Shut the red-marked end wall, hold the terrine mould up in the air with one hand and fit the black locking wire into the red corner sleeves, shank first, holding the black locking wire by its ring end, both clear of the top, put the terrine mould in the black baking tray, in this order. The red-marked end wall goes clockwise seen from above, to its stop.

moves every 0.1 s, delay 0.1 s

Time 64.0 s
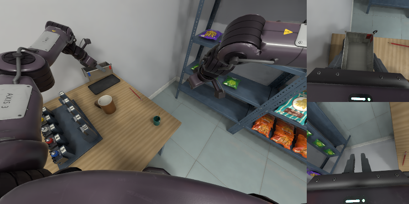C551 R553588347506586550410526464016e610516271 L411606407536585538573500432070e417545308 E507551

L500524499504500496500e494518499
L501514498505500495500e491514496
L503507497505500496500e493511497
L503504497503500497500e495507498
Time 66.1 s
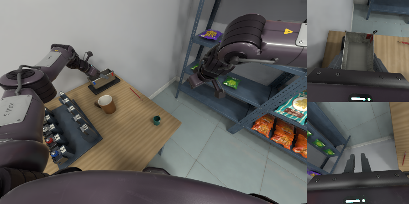C551 R553588347506586550410526464016e610516271 L411621408542579545573500432070e411555305 E507551

L502505497
L501503496
L501502496
L501501496
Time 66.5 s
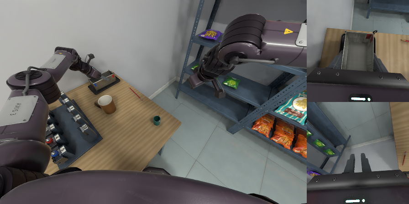C551 R553588347506586550410526464016e610516271 L411625408542579544573500432070e413556306 E507551

hold
hold
L502501497499500501528
hold
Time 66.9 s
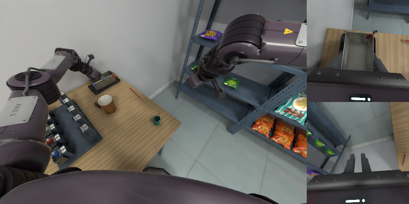C551 R553588347506586550410526464016e610516271 L411625409542579545573500432070e412557306 E507551

hold
hold
L502501496
hold
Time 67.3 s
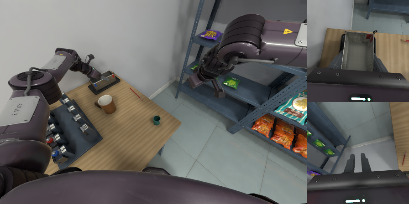C551 R553588347506586550410526464016e610516272 L411625409542579545573500432070e413557307 E507551

hold
hold
hold
hold
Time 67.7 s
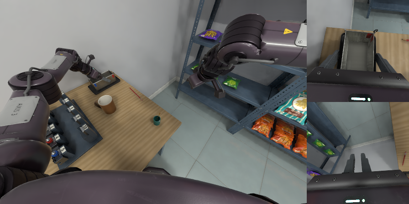C551 R553588347506586550410526464016e610516271 L411626408542579544573500432098e413557306 E507551

L502488497
L502470497e502487501
L503458492
L506455481
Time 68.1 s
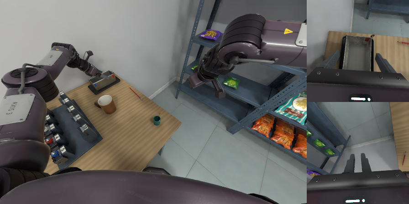C551 R553588347506586550410526464016e610516271 L411617408542579544573500432098e412554306 E507551

L507455472
L507455468
L507466474
L505484487
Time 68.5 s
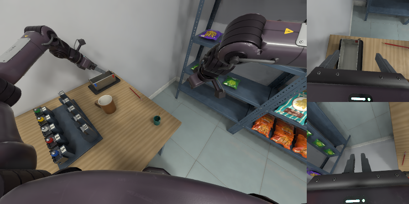C551 R553587347506586550410527464016e610516271 L414598398541579545573500432098e396548294 E507551

hold
hold
hold
hold
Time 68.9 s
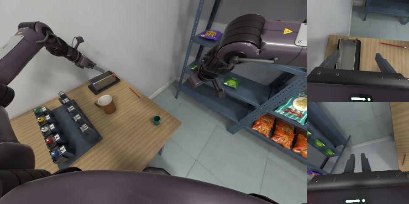C551 R553588347506586550410526464016e610516271 L414597396542580544573500432098e393547291 E507551

hold
L501499499
hold
hold
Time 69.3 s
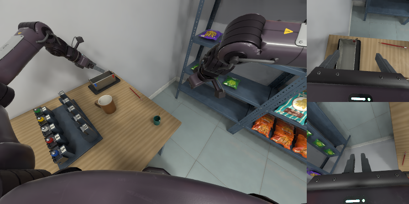C551 R553588347506586550410526464016e610516271 L414597397542579544573500432098e393547291 E507551

hold
hold
hold
hold
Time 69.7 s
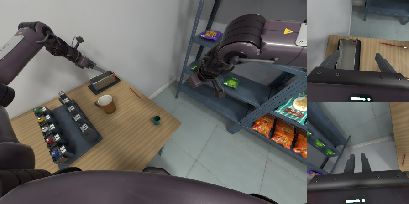C551 R553588347506586550410526464016e610516271 L414597396542579544573500432098e393547291 E507551

hold
hold
hold
hold
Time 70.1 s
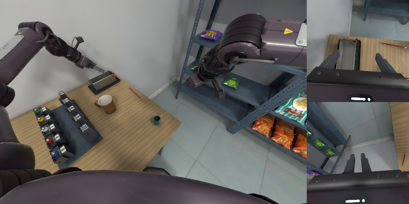C551 R553588347506586550410526464016e610516271 L414597396542579544573500432098e393547291 E507551

done
